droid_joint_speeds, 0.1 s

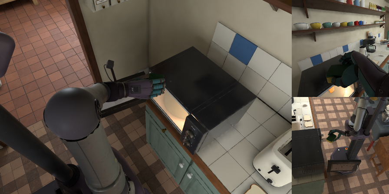R joints -75 10 -9 126 94 -74 6, 409 255 412, 80 26 -54, 50 -79 36, 59, tips 20 11 125, 21 87 126, 4 83 125, -13 84 122, -28 90 109. Torso joints 833. Camera 85 -180 1042, 32 50 -81, 83 -56 -2

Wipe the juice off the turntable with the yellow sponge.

[0.00, 0.00, 0.00, 0.00, 0.00, 0.00, 0.00, 0.43, 0.000, 0.000, 0.000, 0.000, 0.000, 0.000, 0.000, 0.000, 0.000, 0.000, 0.000, 0.000, 0.000, 0.000, 0.000, 0.000]
